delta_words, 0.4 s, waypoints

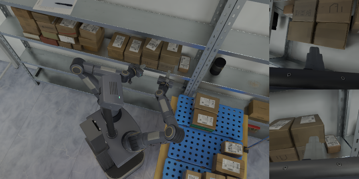R 281 1307 874, 34 10 93, 94 2 -34, 0. L 100 1329 942, 65 37 66, -73 8 68, 0. Base. Camera 2583, 2 87 49, 100 -2 0

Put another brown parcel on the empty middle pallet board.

R right 0 open 1 L right 0 open 1 B500500511
